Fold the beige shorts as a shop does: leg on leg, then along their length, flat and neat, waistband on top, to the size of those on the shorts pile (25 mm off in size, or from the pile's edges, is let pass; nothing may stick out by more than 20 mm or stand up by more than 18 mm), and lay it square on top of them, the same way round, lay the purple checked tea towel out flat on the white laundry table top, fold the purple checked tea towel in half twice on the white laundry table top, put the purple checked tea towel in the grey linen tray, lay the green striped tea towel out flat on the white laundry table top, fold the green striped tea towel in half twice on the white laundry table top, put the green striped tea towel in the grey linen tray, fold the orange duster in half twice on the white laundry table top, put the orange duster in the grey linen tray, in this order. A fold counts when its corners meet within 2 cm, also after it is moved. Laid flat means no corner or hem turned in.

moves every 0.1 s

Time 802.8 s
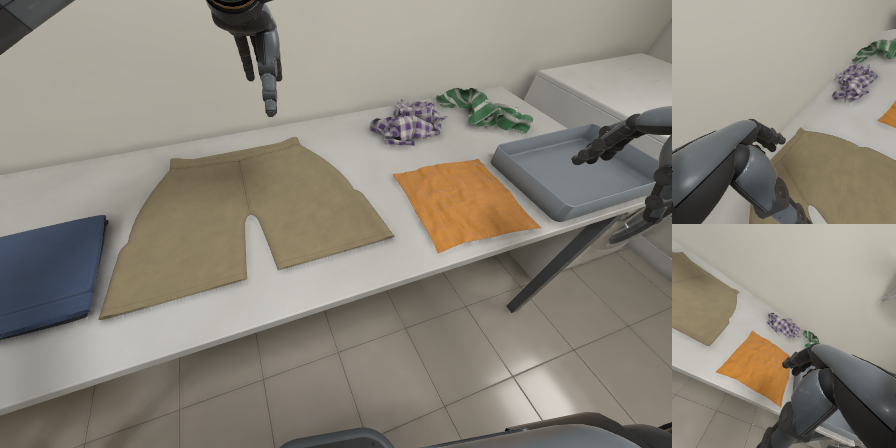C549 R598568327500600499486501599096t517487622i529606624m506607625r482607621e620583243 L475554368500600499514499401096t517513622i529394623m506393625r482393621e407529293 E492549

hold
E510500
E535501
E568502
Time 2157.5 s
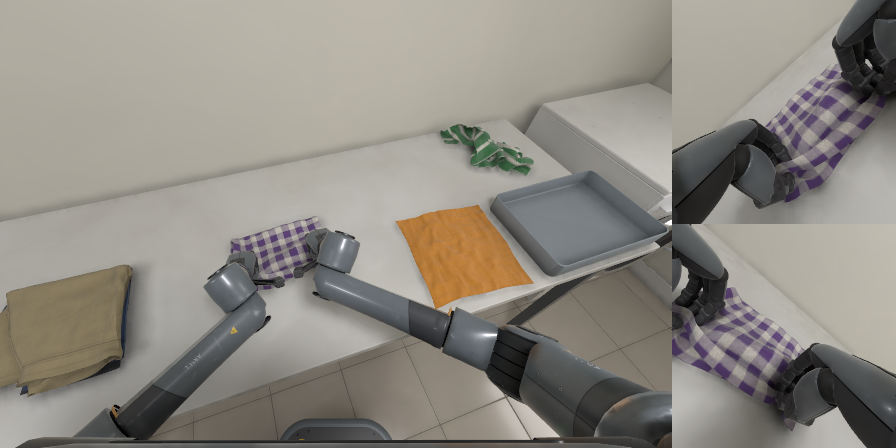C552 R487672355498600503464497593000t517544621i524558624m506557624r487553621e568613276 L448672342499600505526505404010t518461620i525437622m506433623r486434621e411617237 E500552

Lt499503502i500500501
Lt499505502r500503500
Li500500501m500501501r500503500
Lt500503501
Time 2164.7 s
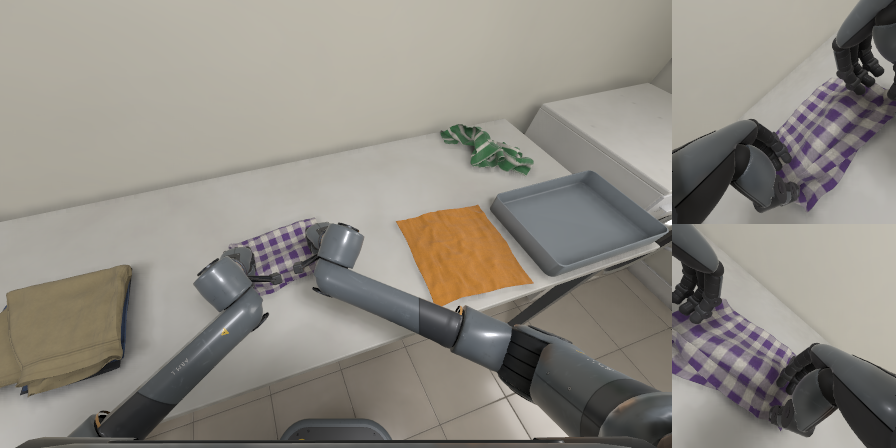C552 R488661354498600503464497593026t517526623i525568625m506568624r486568621e572612276 L448660338499600503526503403027t517475624i525432624m506432624r486432621e409616234 E500552

R497487506 L498488507
L500496503
R500499500 L500499500
hold
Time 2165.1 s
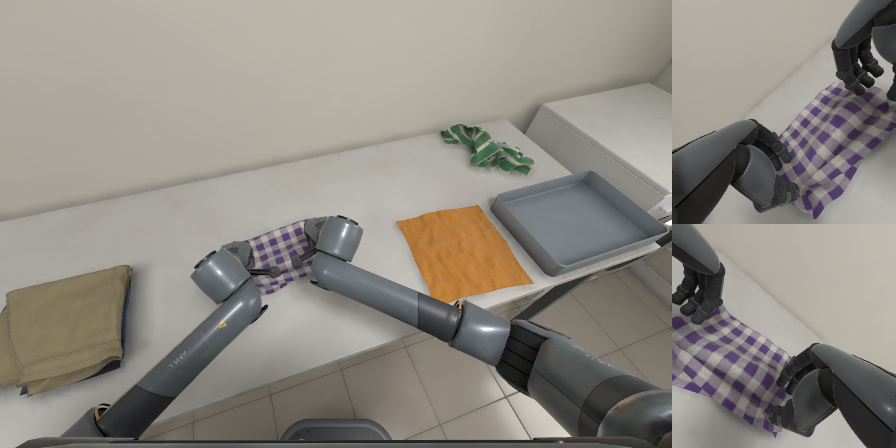C552 R488659354498600503464497593026t517526623i525568625m506568624r486568621e571612277 L448658339499600503526503403027t517475624i525432624m506432624r486432621e409616236 E500552

hold
hold
R501501501 L501501501
R502500502 L501500502 B499500501
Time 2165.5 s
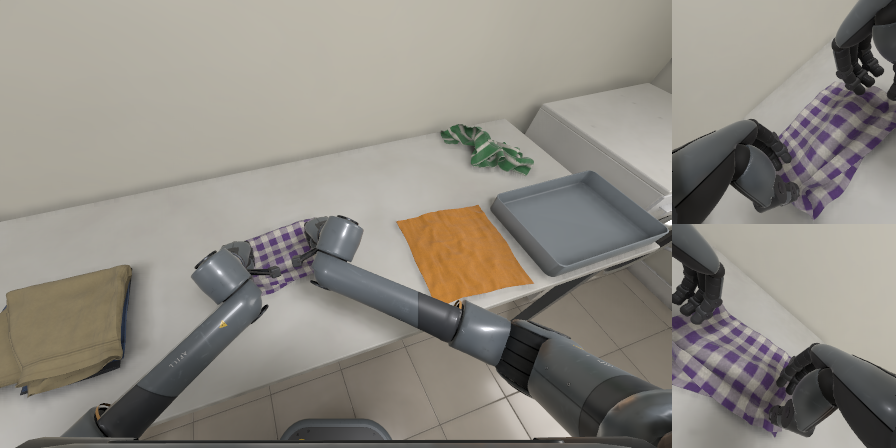C552 R488659354499600503464497593026t517526623i525568625m506568624r486568621e571612277 L448658339499600503526503403027t517475624i525432624m506432624r486432621e409616236 E500552

R502500503 L501500503 B497500503
R502500504 L502500505 B495500505
R502499505 L502499506 B494500507
R503499507500501500500 L503499507500501500500 B493500509
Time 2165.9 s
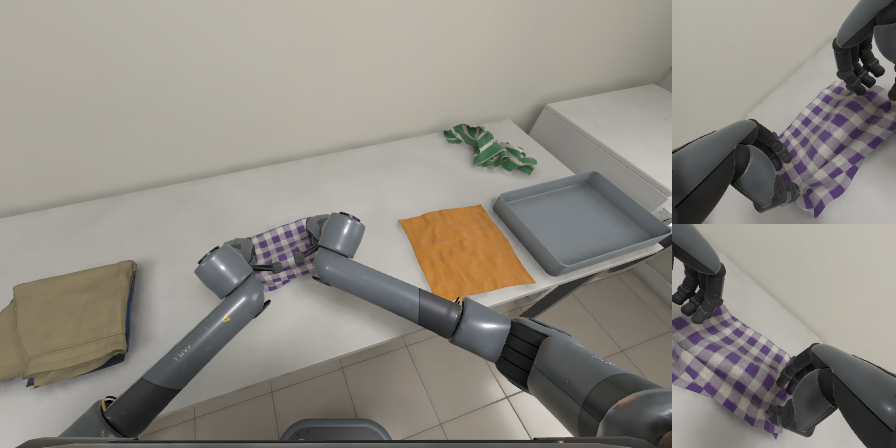C552 R489659356498600503464497593026t517526623i525568625m506568624r486568621e571611278 L449658341499600503526503403027t517475624i525432624m506432624r486432621e410616238 E500552

R505500509 L504500510 B492500510
R506500510500502500500 L506500512500502500500 B491500511
R509500511 L508500513 B490500512
R510499511500502500500 L509500515500502500500 B488500513
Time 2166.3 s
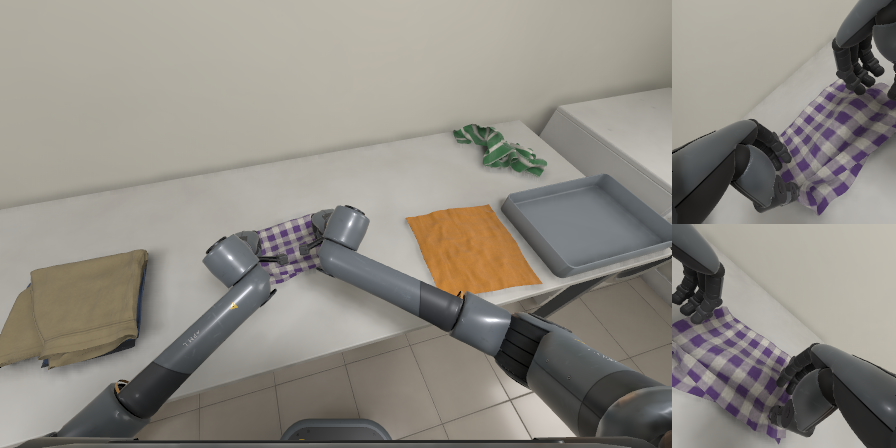C552 R492659361499600502466497594026t517526623i525568625m506568624r486568621e572610279 L452658347499600503523503403027t517475624i525432624m506432624r486432621e411617244 E500552

R512499512500503500500 L510499516500503500500 B487500514
R513499514500503500500 L511499517501503500500 B487500515
R513500515500502500500 L512500518501502500500 B486500517
R514500515500502500500 L513500519500503500500 B485500517
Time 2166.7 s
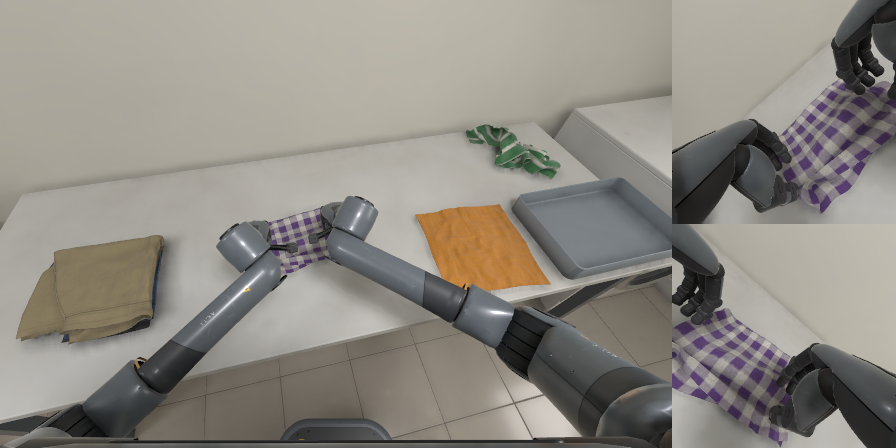C552 R498659368499600502470498595026t517526623i525568625m506568624r486568621e572609281 L457658355499600503519503402027t517475624i525432624m506432624r486432621e415617252 E500552

R516500515500503500500 L514500520500503499500 B484500518
R517499515500504500500 L515499520500503499500 B484500518
R517499515500504500500 L516499520500503500500 B484500518
R518499516501503500500 L517500520500504500500 B484500518
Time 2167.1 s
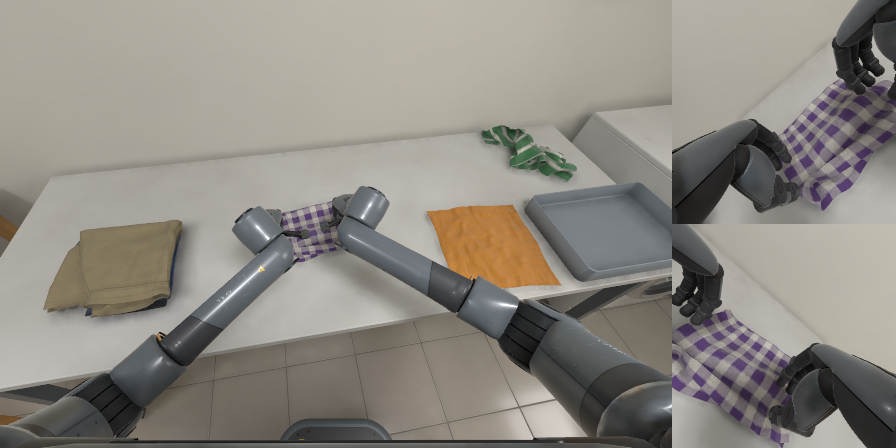C552 R505659375499600502475498597026t517526623i525568625m506568624r486568621e574607283 L464658364500600503514503401027t517475624i525432624m506432624r486432621e420617262 E500552

R519500516500503500500 L517500521501504500500e509495522 B483500519
R519500515500504500500 L518500521501503500500 B483500519
R519499514501504500500 L518499519500503500500 B484500519
R519499513500503500500e505494505 L518499518500504500500 B485500518
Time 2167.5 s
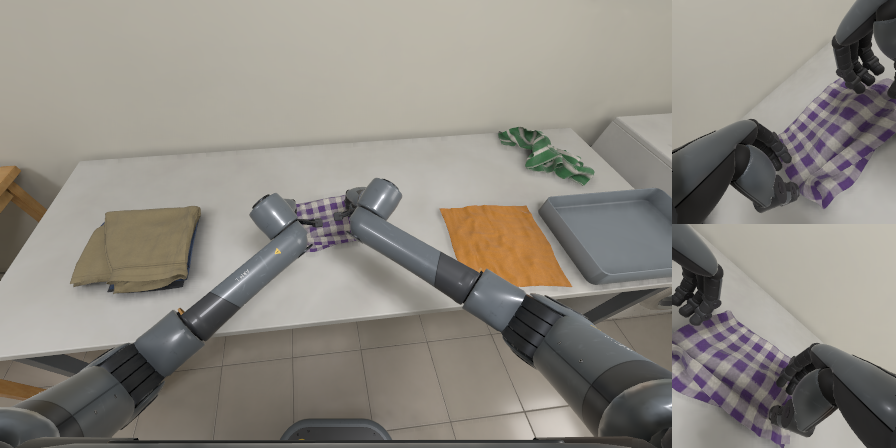C552 R514659381499600503481497598026t517526623i525568625m506568624r486568621e575606285 L472658373500600503509503400027t517475624i525432624m506432624r486432621e425615271 E500552

R520500514500503500500e505494506 L519500519500504500500 B485500518
R520501513500504500500e504496504 L518500518500503500500 B485500517
R519500512500504500500 L518499517501503499500 B485500516
R518499510500503500500 L518499515501504499500 B486500515
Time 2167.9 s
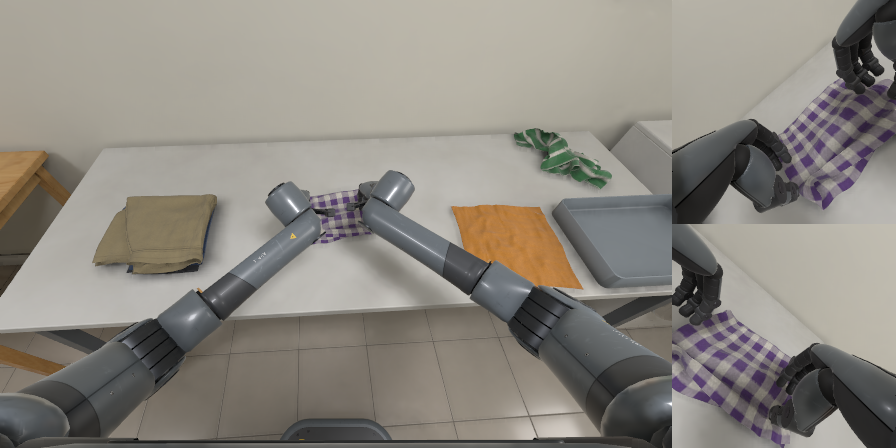C552 R522659387499600502486498599026t517526623i525568625m506568624r486568621e577603286 L480658381500600503503503400027t517475624i525432624m506432624r486432621e431612279 E500552

R518499509500503500500 L517499513500503500500 B488500514
R518500509500503500500 L517500513500503500500 B489500513
R517501508500503500500 L516501513500503500500 B490500511
R516501506500503499500 L515501511500503500500 B490500510
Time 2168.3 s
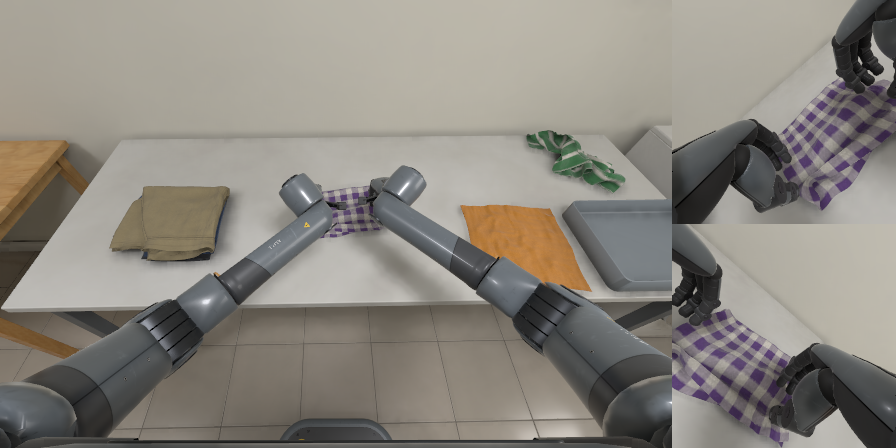C552 R530659390499600502490498600026t517526623i525568625m506568624r486568621e578602287 L488658386500600503499503400027t517475624i525432624m506432624r486432621e437609284 E500552

R513499505501502499500 L513499508 B492500509
R511499504501502500500 L512499506501502500500 B493500508
R510500503500502500500 L510500506 B495500506
R510501502 L509500505500501500500 B496500504
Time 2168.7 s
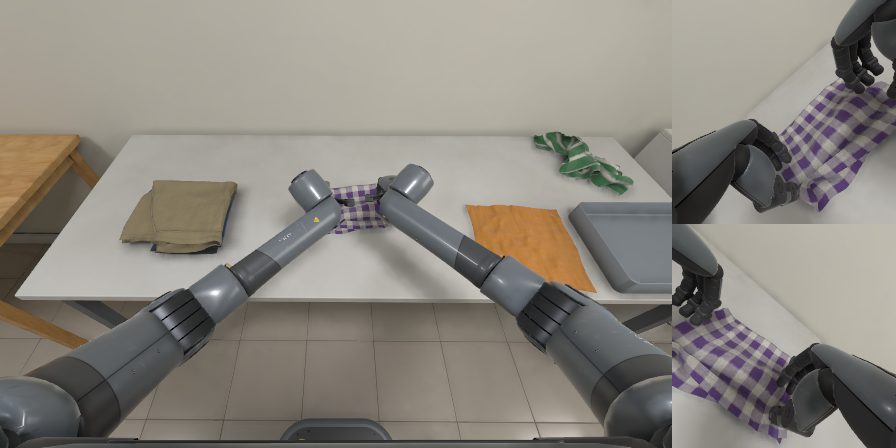C552 R535659392500600503493497600026t517526623i525568625m506568624r486568621e579601287 L492658389500600504496504400027t517475624i525432624m506432624r486432621e441607288 E500552

R508500501500501500500 L508500503500501500500 B497500502
R507500500 L506500502500501500500
R505500499500501500500 L504499500500501500500
R503500499 L503500500
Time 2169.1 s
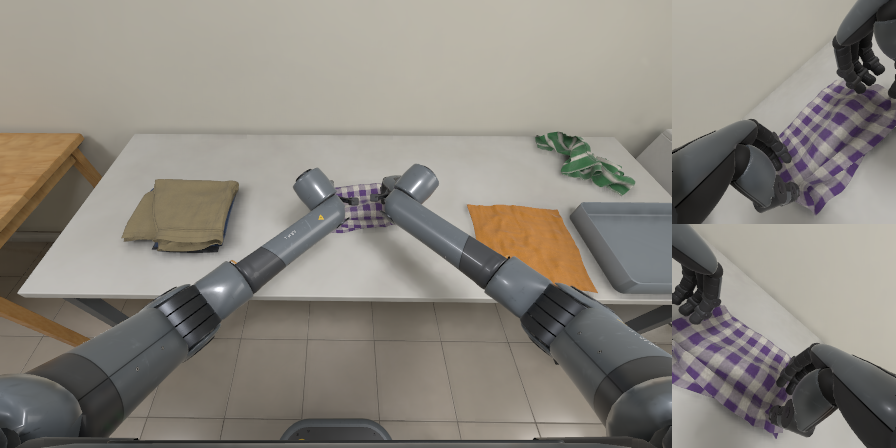C552 R538659392499600503494497600026t517526623i525568625m506568624r486568621e580601286 L495658390500600503495503400027t517475624i525432624m506432624r486432621e443606289 E500552

hold
L501500500
hold
hold
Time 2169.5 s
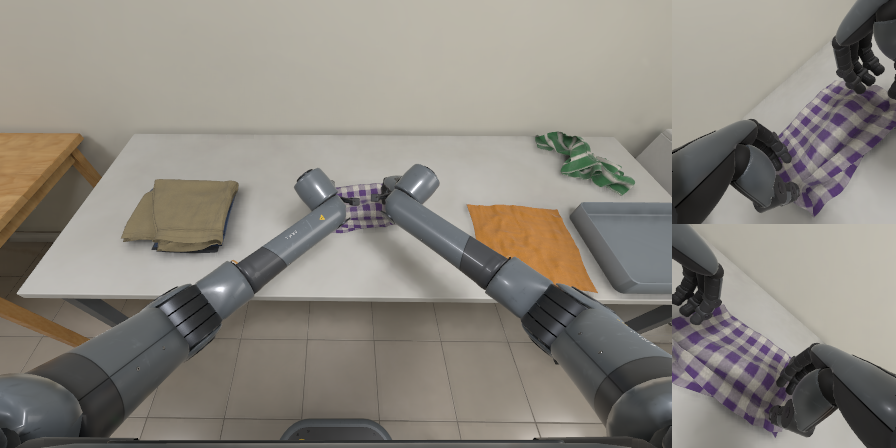C552 R538659392500600503495497600026t517526623i525568625m506568624r486568621e581601286 L496658390500600503495503400027t517475624i525432624m506432624r486432621e444606289 E500552

L499500499
L499500500
hold
hold
R500499500 L500499499
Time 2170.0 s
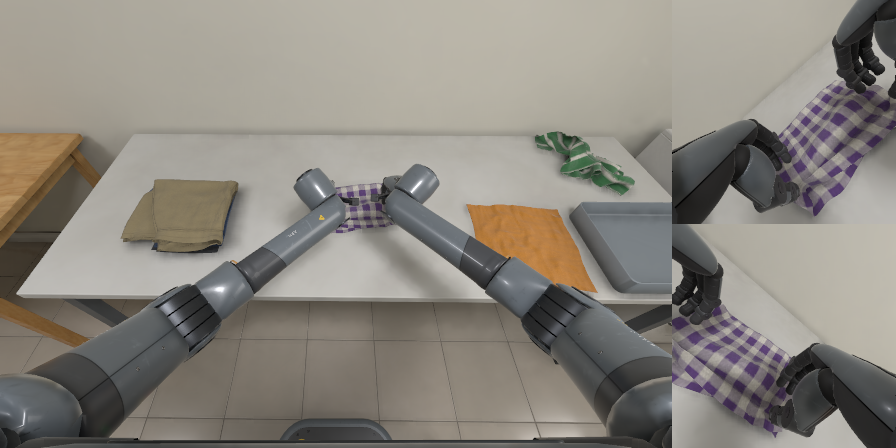C552 R538659392500600503495497600026t517526623i525568625m506568624r486568621e581601286 L495658390500600503495503400027t517475624i525432624m506432624r486432621e444606288 E500552

Re502505500 Le498506500
Re504510501 Le497512501
Re505512501 Le497515502
Re505512501 Le497514502
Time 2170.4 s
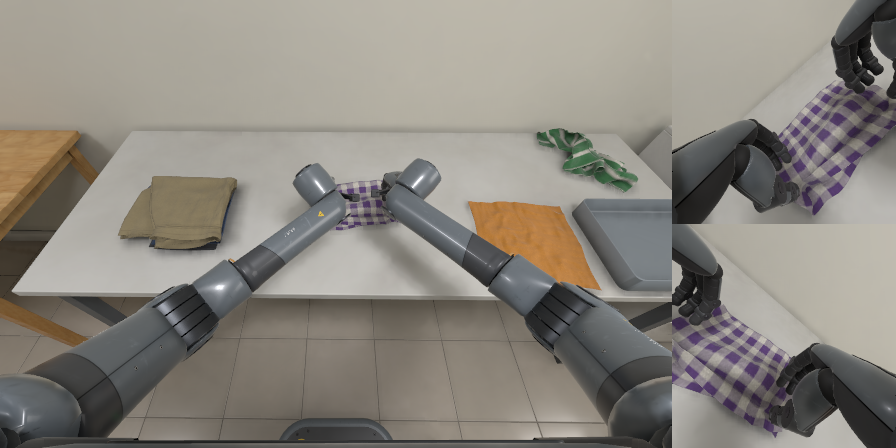C552 R538654392500600503495497600026t517526623i525568625m506568624r486568621e582600286 L495654390500600503495503400027t517475624i525432624m506432624r486432621e443605289 E500552

Re504512501 Le498513502
R500500499e503510501 L500500500e499511502
Re502506501 Le499507501
hold
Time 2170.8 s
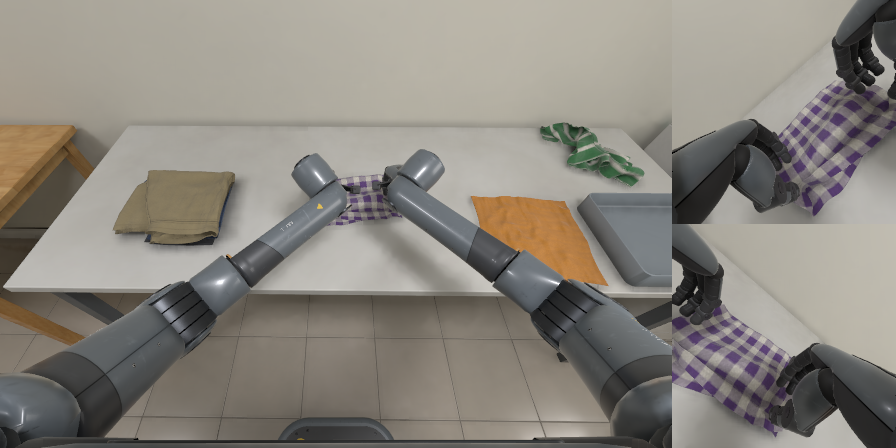C552 R538649392500600503495497600026t517526623i525568625m506568624r486568621e583599286 L495648390500600503495503400027t517475624i525432624m506432624r486432621e442605289 E500552

hold
R500501500i500499500 Lt500499500i500501500
R500504500 L502503501
R499506500t500501500r500499500 L505507502t500498500m500501500r500501500e500497505
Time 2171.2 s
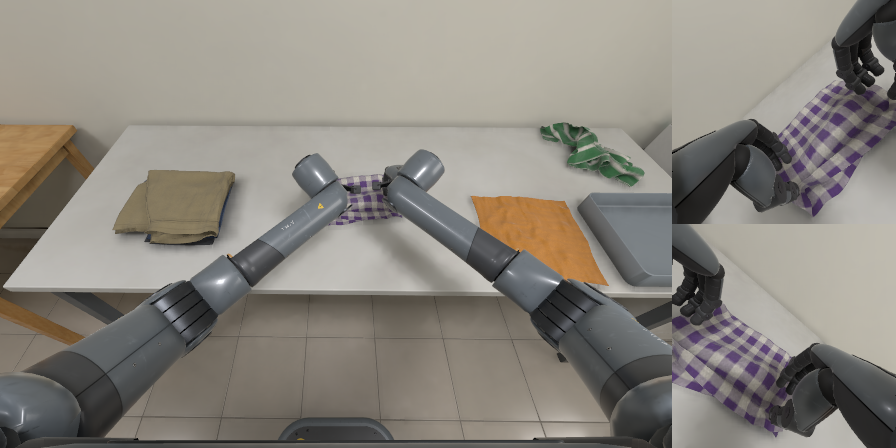C552 R538650392500600503495497600026t517526623i525568625m506568624r486568621e583599287 L496649390500600503495503400026t517475624i525432624m506432624r486432621e442605290 E500552

R499510500m500499500 L508510503i500501500e499493508
R499514501499501500500t500502500i500499500m500498500r500498500 L509512504i500501500m500502500r500502500e502492508
R498515501t500504500i500498500m500499500r500499500 L509514503t500495499i500502500m500501500r500501500e507494506
R498514500t500501500m500498500r500499500 L510514503t500499500m500501500r500501500
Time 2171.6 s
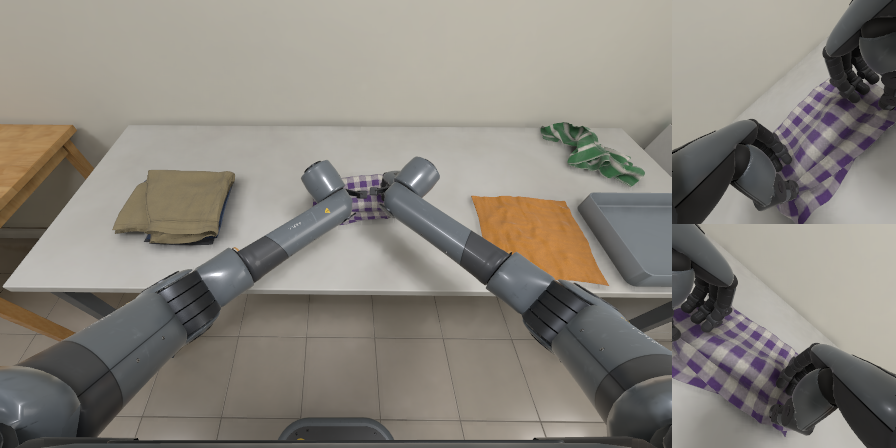C552 R537656392500600502495498600022t517528623i525566625m506567624r486567621e581600287 L500655391500600503495503400021t517471624i525434624m506434624r486433621e444602293 E500552

R499512500t500503500i500498500m500499500 L509511503500501500500
R499511500t500499500i500499500 L508510502
R498508500500500499500i500501500 L507508502
R497506500i500501500 L505505502
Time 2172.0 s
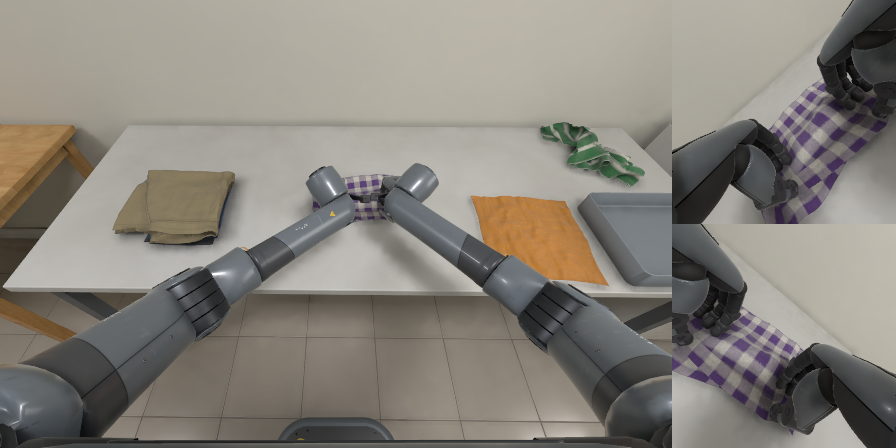C552 R537660392498600501495499600020t517529623i525565625m506566624r486566621e579601287 L503659392501600503492503400021t517472624i525435624m506434624r486434621e447601293 E500552

L503502501
L502500500499498502500
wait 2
R498500499
R498501499 L501500499
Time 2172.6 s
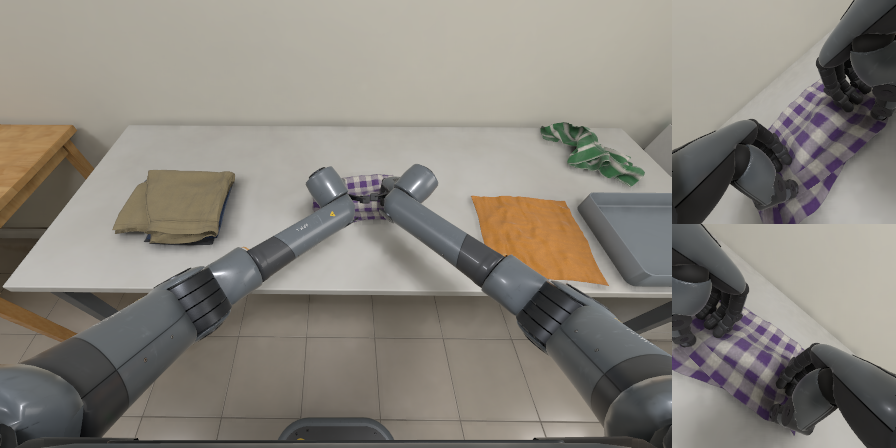C552 R537661392498600501494499600021t517528623i525566625m506566624r486566621e579601287 L503660393502600503492504400021t517472624i525435624m506434624r486434621e448601294 E500552

R498502499 L501501499
R499503500
R499503500 L502500500
L502500500
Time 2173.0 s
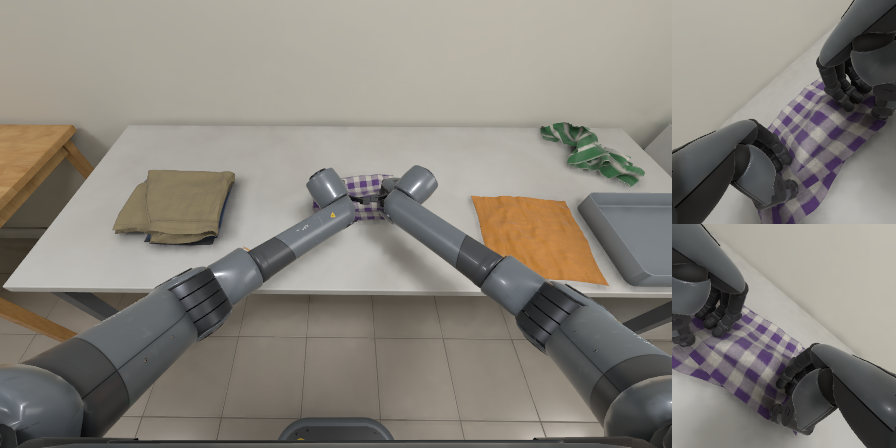C552 R537662392498600501494499600021t517528623i525566625m506566624r486566621e579601287 L503661393502600503492503400021t517472624i525435624m506434624r486434621e448601293 E500552

R498502499 L502500500
L502501500
R498501499 L502501500
R498501500 L501501499
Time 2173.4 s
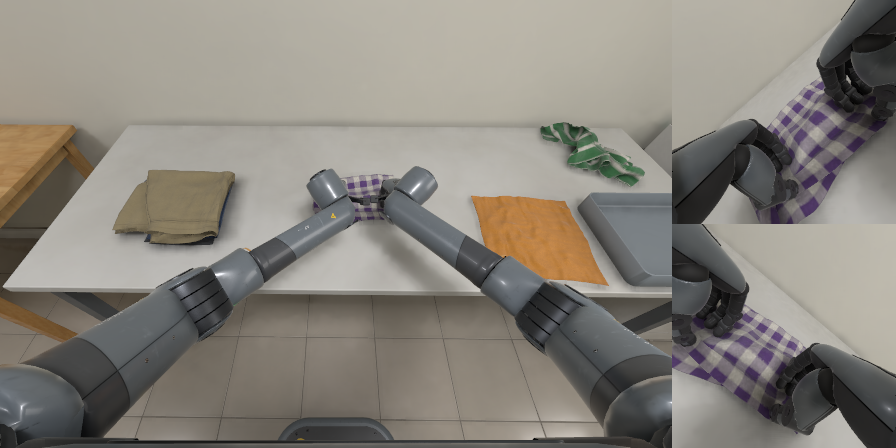C552 R537662392498600501494499600021t517528623i525566625m506566624r486566621e579602287 L503661393502600504492504400021t517472624i525435624m506434624r486434621e448601293 E500552

R498502500 L501501499
R498503500
hold
L501501500i500499501
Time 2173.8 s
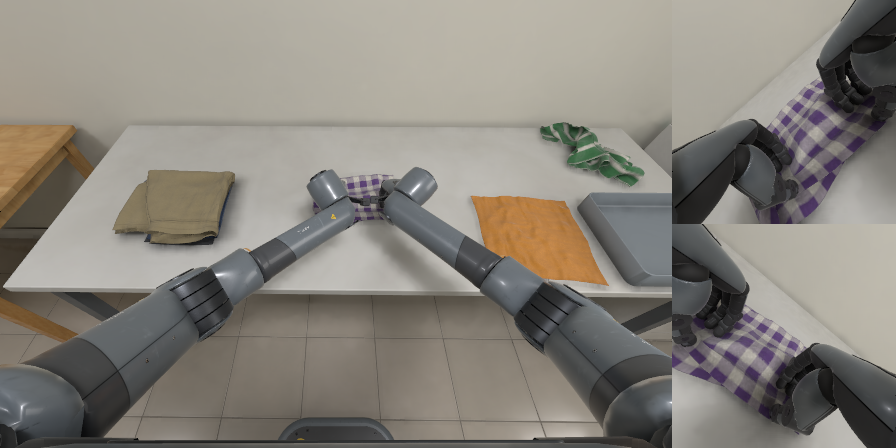C552 R537663392497600501494499600021t517528623i525566625m506566624r486566621e578602287 L503661393502600504492504400021t517472624i525435625m506434624r486434621e448601294 E500552

hold
L501502499
R499503499 Li500499500m500500501
hold
Ri500499500
hold
Rt499500500
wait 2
R498498500m500500501 L501497500i500499500
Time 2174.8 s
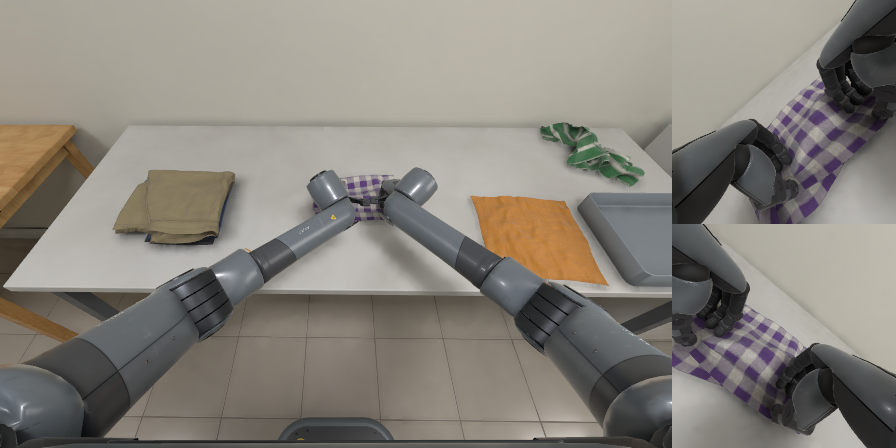C552 R537663392497600501494499600021t516528623i525565625m506566624r486566621e579602287 L503661393502600504492504400021t517472624i525434625m506434625r486434621e449601294 E500552

R500494500 L501493500
R505494501 L498493500
R510496501i500501500 L494495499m500500499
R509500501m500500499 L495500499i500501500
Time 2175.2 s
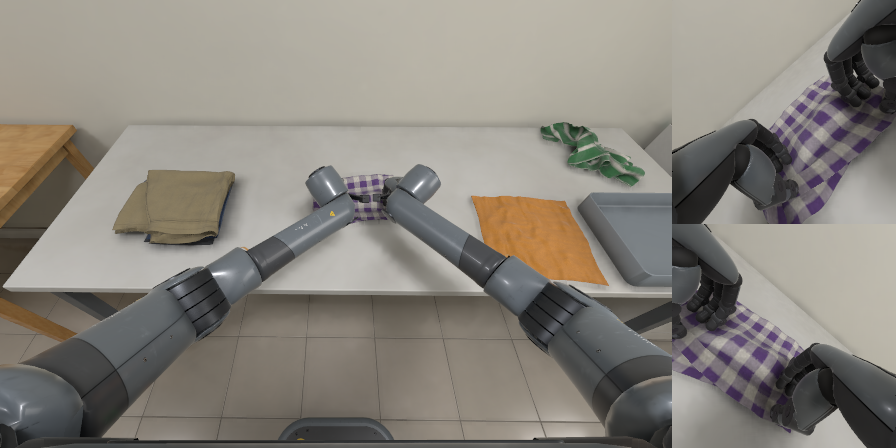C552 R540661392499600501495499600021t516528623i525565625m506566625r486566621e580601286 L502659393501600503493503400022t517472624i525434625m506434625r486434621e447601293 E500552

R504504500 L498504500
hold
hold
hold
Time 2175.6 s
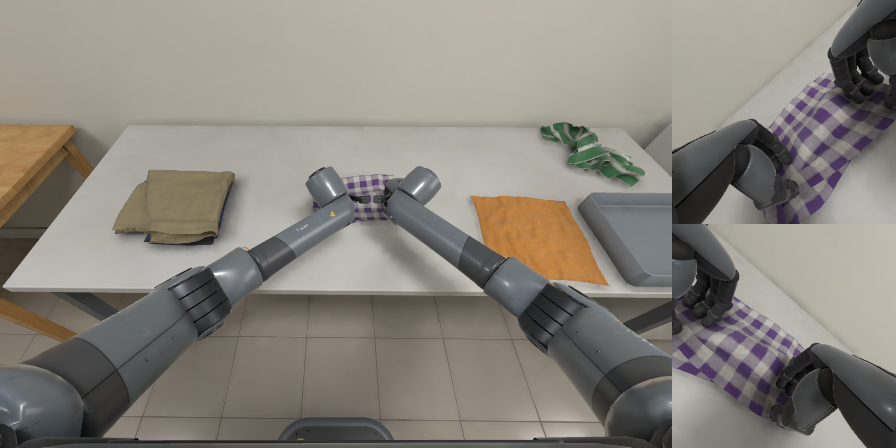C552 R540662392500600501495499600021t516528623i525566625m506566624r486566621e580601286 L501660393500600502494502400021t517472624i525435625m506434624r486434621e448601293 E500552

hold
hold
hold
R500501501 L500501500
R500502500
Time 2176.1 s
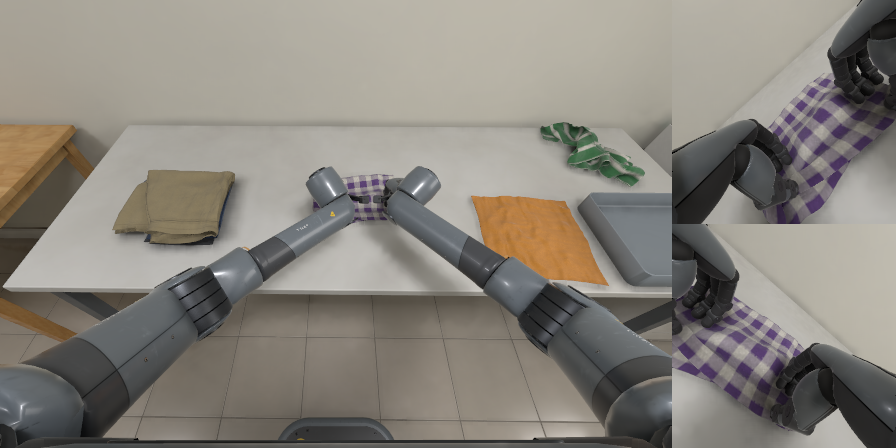C552 R540662393500600502495498600021t516528623i525566625m506566624r486566621e579601286 L501660393500600502494502400021t517472624i525435625m506434624r486434621e448601293 E500552

R500502500 L500501500
R500502500 L500502499
R500502500
R500503499 L500502500
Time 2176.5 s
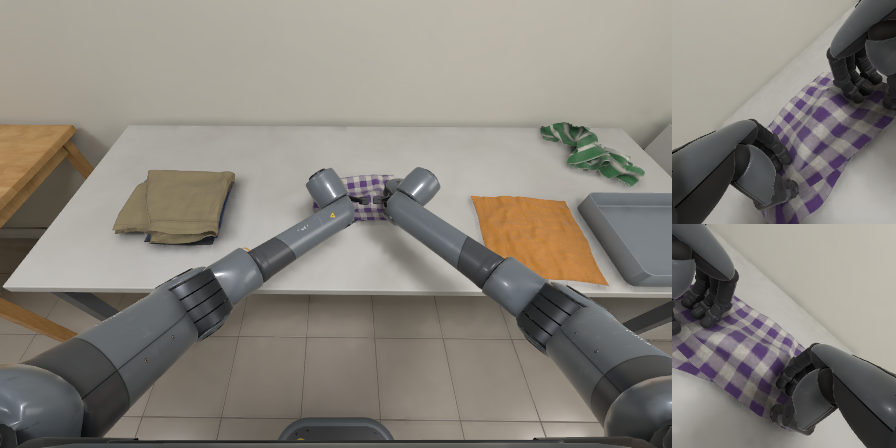C552 R540663393500600502495498600021t516528623i525566625m506566624r486566621e579602286 L501661393500600503494503400021t517472624i525435625m506434624r486434621e448601293 E500552

R500503499t501500500
hold
R501504500
Ri500499500 L500502500
R500503500m500500501
hold
Li500499500
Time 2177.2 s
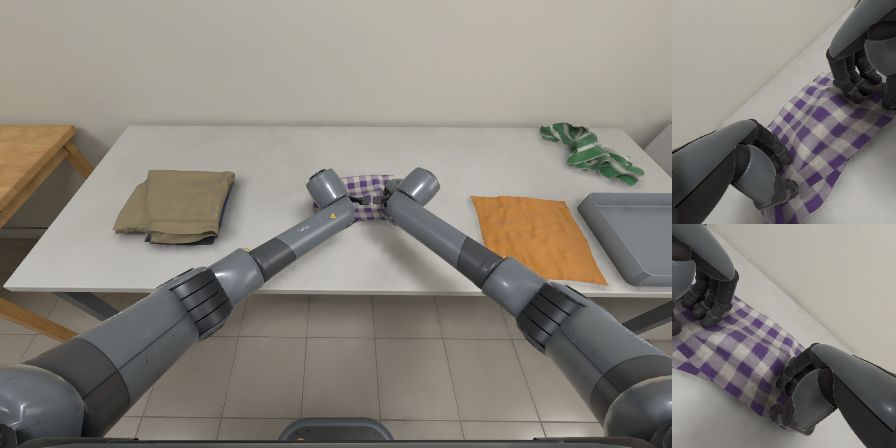C552 R540663393500600502495498600021t517528623i525565625m506565625r486566621e579602287 L502661393500600503494503400021t517472624i525434625m506434624r486434621e448601294 E500552

Rt501499501 L499502500
hold
L500502501
Rm500501500
Lm500500501
R500504499 L500502500
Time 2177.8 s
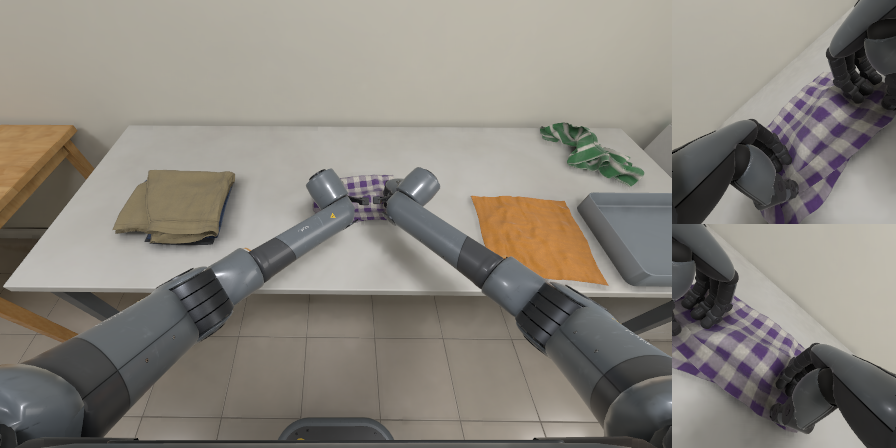C552 R540663393500600502495498600021t517528624i525565625m506566625r486566621e579602287 L502661393500600503494503400021t517472624i525434624m506434625r486434621e449601294 E500552

R500503495i500501500 L500502496
R501503491t501499500 L499502492
R501504486t500498500 L499502487
R500503482 L499502483i500501500
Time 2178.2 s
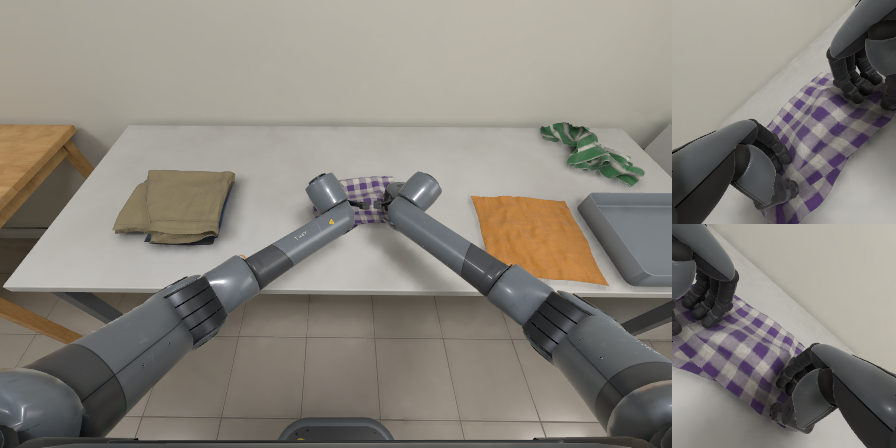C552 R540663388500600502495498600020t518529624i525566625m506566625r486566621e581603284 L502661389500600503494503400022t517472624i525433625m506434625r486434621e446603291 E500552

R500503477 L499502478
R501504473t500497500i500499500 L500502474
R501504471 L500502472m500501499
R500504471 L499502472i500501500
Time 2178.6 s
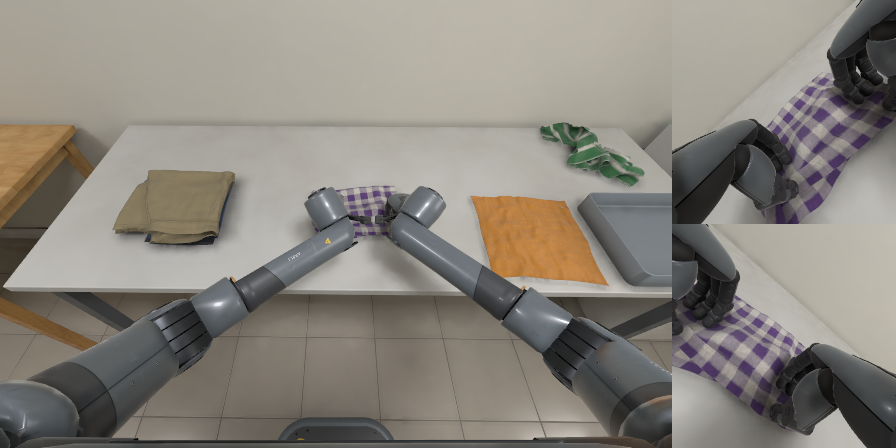C552 R540663377500600502495498600021t517528623i525566625m506566625r486566621e587606276 L501661378500600503494503400021t517472624i525434625m506434625r486434621e440609285 E500552

R500503472t499497500 L500502472
R500504471 L500503472
R501504471t499498501 L500503472i500501500
R501504471 L500502472m500499500
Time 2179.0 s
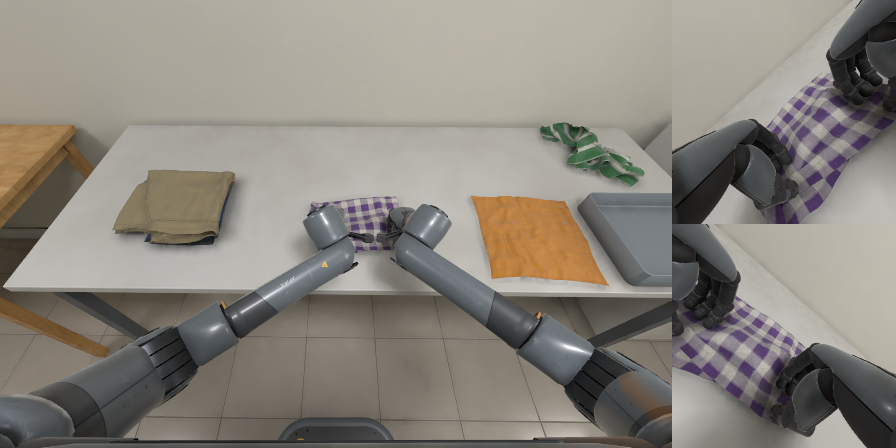C552 R540663367500600502495498600022t517527623i525566625m506566625r486566621e591609266 L502661367500600503494503400021t517472624i525434625m506435624r486434621e436614276 E500552

R500504471t500501500i500498500m500499500r500495500 L499503472
R500504471t501504499i500496499m500498499r501493500 L499503472
R500504471 L499503472
R501503471t500501500i500498500m500499500 L500503472i500501500
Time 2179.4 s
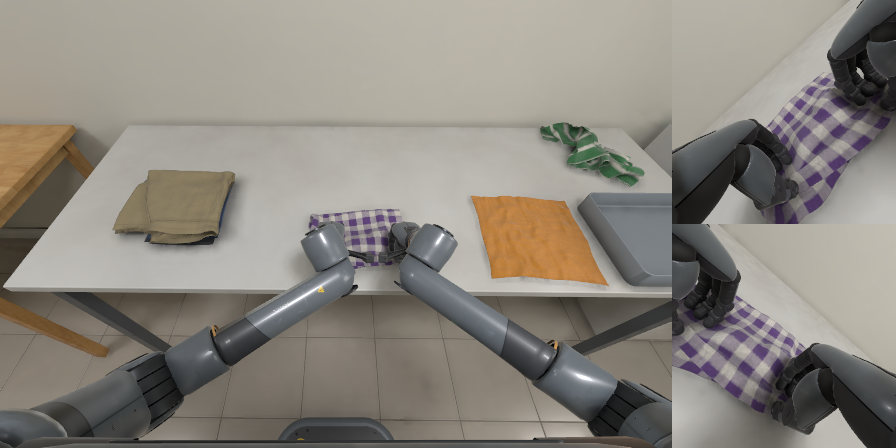C552 R540663353500600502496498600015t517532622i525563624m506564624r486560621e595610256 L501661353500600503494503400021t517472624i525434625m506434624r486434621e432617268 E500552

R500503471t500498501 L500503472
R500503472 L500503472m500500501
R500504471r500499500 L499503471
R500504471m500499500 L499503472
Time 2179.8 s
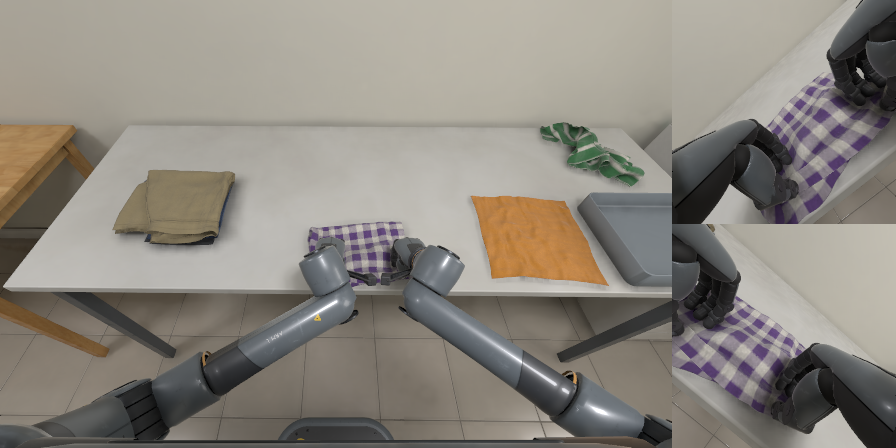C552 R540663341500600503496497600016t517531623i525563625m506564624r486559621e598611247 L501661342501600503494503400021t517472624i525434625m506434625r486434621e429620260 E500552

R500504474r500499500 L499503475
R500504477r500499500 L500503478
R501503481 L500502481
R501503484 L500503485
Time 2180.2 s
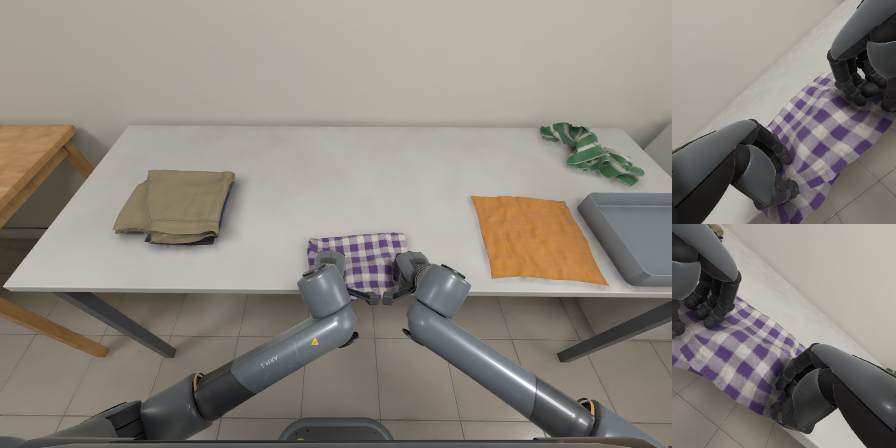C552 R540663333500600502496498600016t517530623i525563625m506563624r486558621e600610239 L501661333501600503494503400021t517472624i525434625m506434625r486434621e427621253 E500552

R500504487 L500503488
R500503489 L499502489
R500503491t500499500 L499502491m500501500
R500503493 L499503494
